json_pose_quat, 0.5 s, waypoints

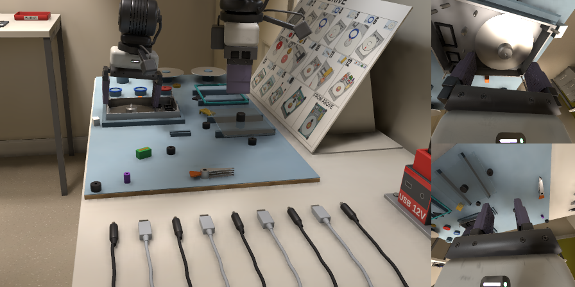R 175 -108 136, 0 0 -100, 0 -100 0, 41. L -46 70 41, -12 -4 -99, -96 -27 12, 94. Base. Camera 144 -859 347, 0 92 -40, 100 2 3
{"right": {"position": [0.175, -0.108, 0.136], "rotation": [0.000, 1.000, -0.001, 0.000], "gripper": 0.041}, "left": {"position": [-0.046, 0.070, 0.041], "rotation": [0.051, 0.795, -0.604, -0.036], "gripper": 0.094}, "base": [0.000, 0.000, 0.000]}

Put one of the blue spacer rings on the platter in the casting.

{"left": {"position": [-0.063, 0.101, 0.078], "rotation": [0.033, 0.813, -0.581, -0.026]}}
